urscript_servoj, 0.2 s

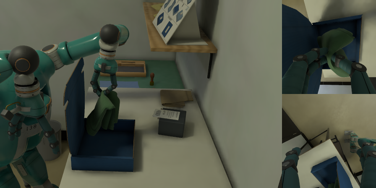R joints 127 87 -83 94 115 -107 -141, 450 -339 262, 0 0 -100, -100 3 0, 126, tips 0 -75 146, 12 74 147, -12 74 147. L joints 120 54 -66 96 -61 104 88, 419 78 231, -12 -5 -99, 97 22 -13, 2, tips 0 10 144, 12 -9 146, -12 -8 146. Torso joints 447. Base. Camera 1002 -890 765, -36 83 -43, 91 41 4
servoj([2.2243, 1.5198, -1.4446, 1.6402, 1.9998, -1.8692, -2.4574]) # right
rq_move(0) # right
set_thumb([0.000, -0.075, 0.146]) # right
set_index([0.012, 0.074, 0.147]) # right
set_middle([-0.012, 0.074, 0.147]) # right
servoj([2.0927, 0.9414, -1.1560, 1.6703, -1.0570, 1.8092, 1.5316]) # left
rq_move(251) # left
set_thumb([0.000, 0.010, 0.144]) # left
set_index([0.012, -0.009, 0.146]) # left
set_middle([-0.012, -0.008, 0.146]) # left
set_torso([0.447])
set_base([0.000, 0.000, 0.0000])

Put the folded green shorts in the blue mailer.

servoj([2.1039, 0.8730, -1.1744, 1.5841, -1.0501, 1.8008, 1.5854]) # left
rq_move(255) # left
set_thumb([0.000, -0.013, 0.131]) # left
set_index([0.012, 0.010, 0.136]) # left
set_middle([-0.012, 0.010, 0.137]) # left
set_base([0.000, 0.000, 0.0004])
